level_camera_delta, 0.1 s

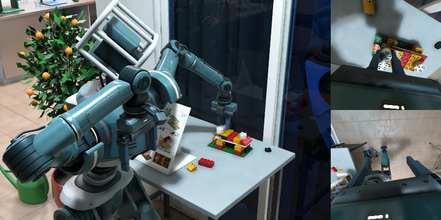R -81 552 950, 0 100 0, -54 0 -84, 110. L 252 893 1798, 0 100 1, 83 0 -56, 30. Base. Camera 988, -1 41 91, 100 3 0

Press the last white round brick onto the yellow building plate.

R500500500 L499501500500500501470 B500500500
